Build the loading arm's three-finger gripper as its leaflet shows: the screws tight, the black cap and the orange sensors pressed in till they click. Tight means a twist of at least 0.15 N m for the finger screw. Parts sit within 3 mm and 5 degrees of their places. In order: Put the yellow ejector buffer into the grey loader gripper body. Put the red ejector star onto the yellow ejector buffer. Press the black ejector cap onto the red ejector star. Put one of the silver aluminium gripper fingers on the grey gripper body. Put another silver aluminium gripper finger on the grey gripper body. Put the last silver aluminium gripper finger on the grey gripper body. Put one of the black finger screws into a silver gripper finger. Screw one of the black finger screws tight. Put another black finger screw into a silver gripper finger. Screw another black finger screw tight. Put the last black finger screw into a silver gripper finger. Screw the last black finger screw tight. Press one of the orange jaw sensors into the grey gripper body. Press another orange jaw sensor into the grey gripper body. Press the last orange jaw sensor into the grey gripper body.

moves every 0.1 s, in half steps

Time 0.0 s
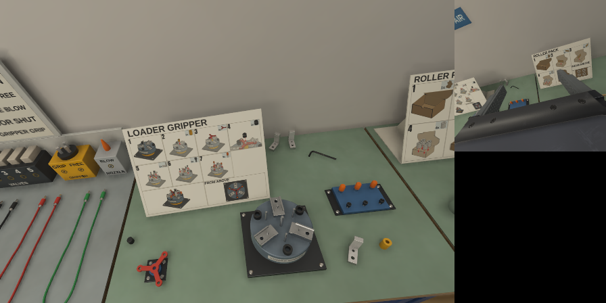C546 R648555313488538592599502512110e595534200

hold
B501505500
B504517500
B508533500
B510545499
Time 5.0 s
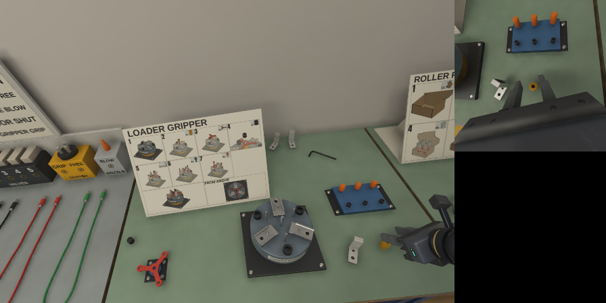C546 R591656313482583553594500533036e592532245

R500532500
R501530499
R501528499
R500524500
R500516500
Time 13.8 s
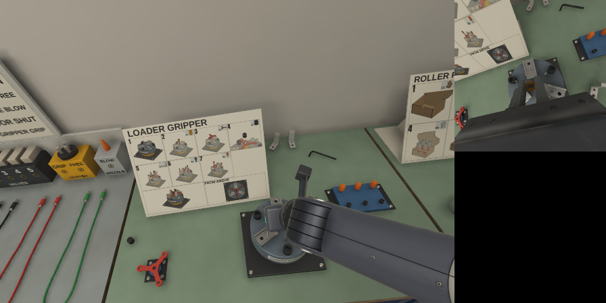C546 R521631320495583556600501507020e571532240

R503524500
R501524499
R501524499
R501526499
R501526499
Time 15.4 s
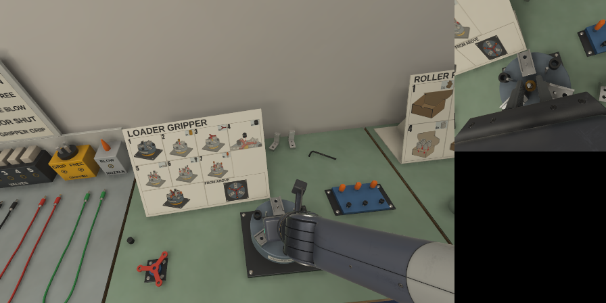C546 R521643320496583556600500507028e566534245

hold
hold
hold
R501478499
R500456503501500501500
R489438512507500507500
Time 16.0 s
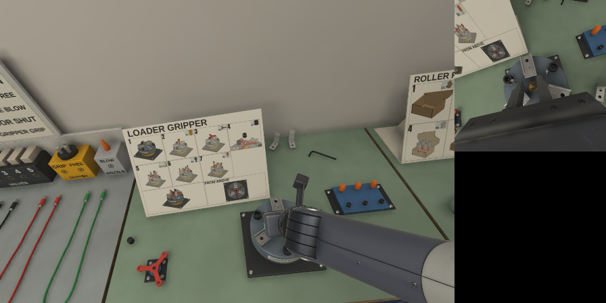C546 R520636321495582556600501507028e568533243

R472432520512498511500
R440448511511492509500
R410472495507486505500
R395496482504482502500
R394508477503482500500
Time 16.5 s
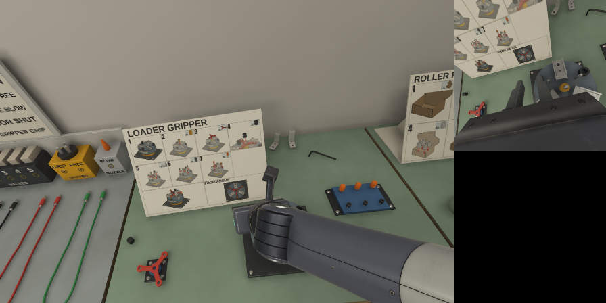C546 R502628321486578561599506516028e565534242

R395516473503482500500
R400520472501482499500
R401524468501484499500
R401528468501484499500
R401532465501484499500
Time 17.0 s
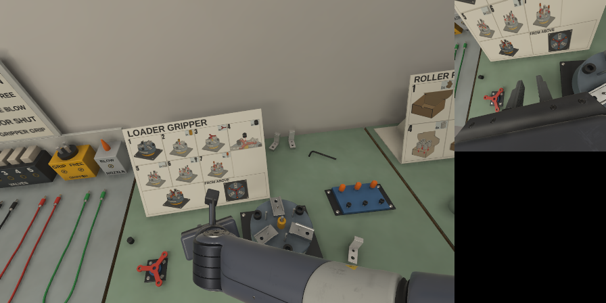C546 R471635313477577559594503533028e548541246

R406534464503486500500
R407536463503488500500
R409538461501486499500
R413542460500486500500
R417546459501488501500
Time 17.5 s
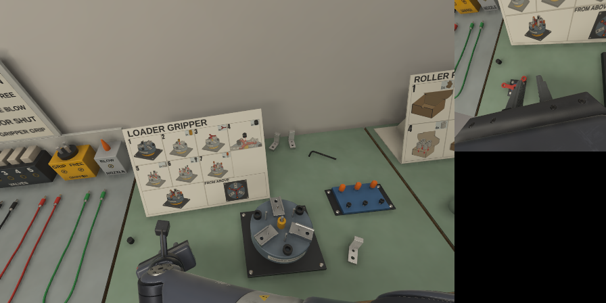C546 R446646303471577557590501544028e530552246

R433542461503490500500
R451536466501492499500
R471526477
R487516485500496500500
R496506493
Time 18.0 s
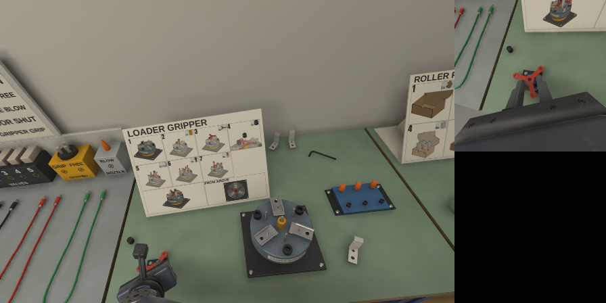C546 R435654296469576556587500548028e521560244

hold
hold
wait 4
R499504499
R499510499500502500500
R496520498
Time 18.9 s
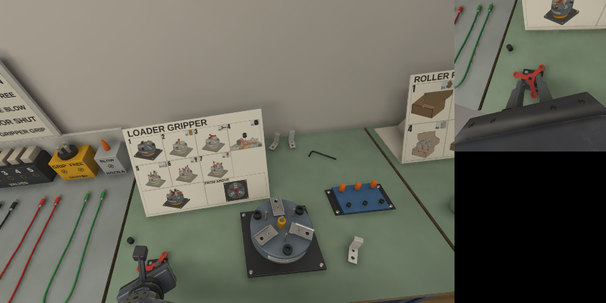C546 R435655296469577556588500548028e520561244

R496524498
R497528497
R500526497
R501526499
R503526500
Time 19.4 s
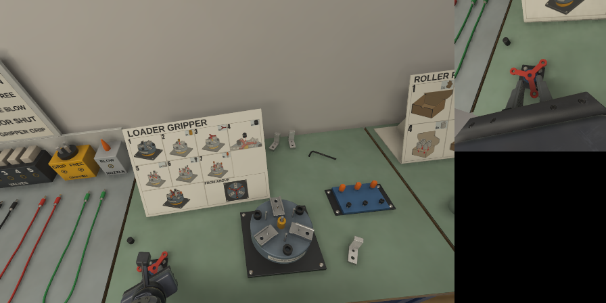C546 R434663296469577556588500548028e517566244

R501520501
R501514501
R501506499
hold
R501498499
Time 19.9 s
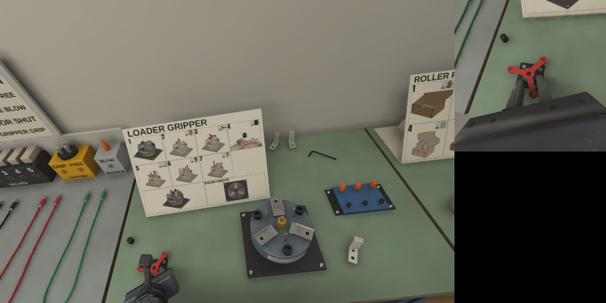C546 R434666296469577557588500548028e515567245

R503498500500500500479
hold
hold
hold
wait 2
R501498499500500500495
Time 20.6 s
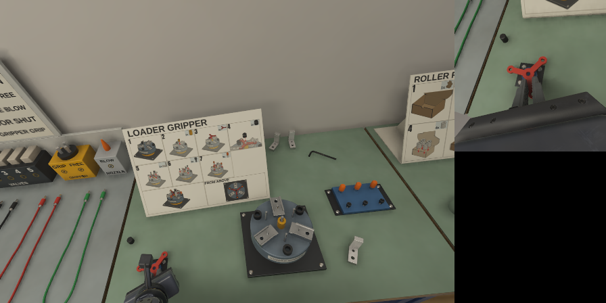C546 R434666296469577557588500548011e515567245

R501492499
R501482499
R503470500
R503462500
R501460501
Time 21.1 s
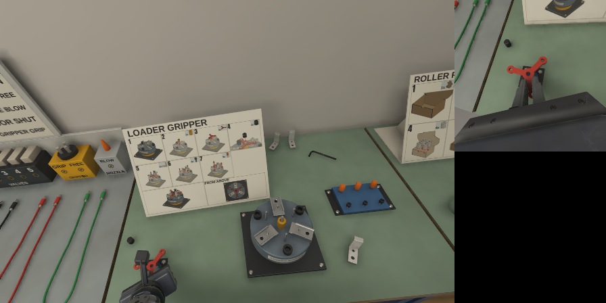C546 R434659296469577556588500548011e517565244

R500466500
R501480499
hold
R503498500
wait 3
R520490504500502500500
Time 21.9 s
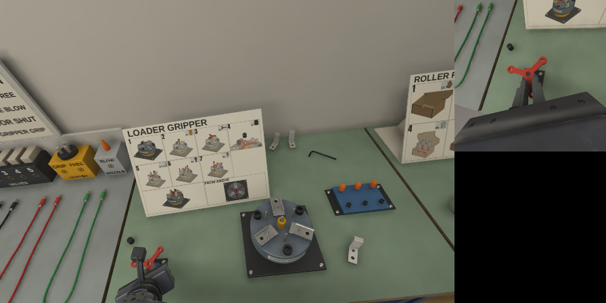C546 R434656296469577556588500548011e519562244

R539482508499504499500
R560472513500506497500
R574466517500508497500
R585460517500508497500
R591458518500510497500
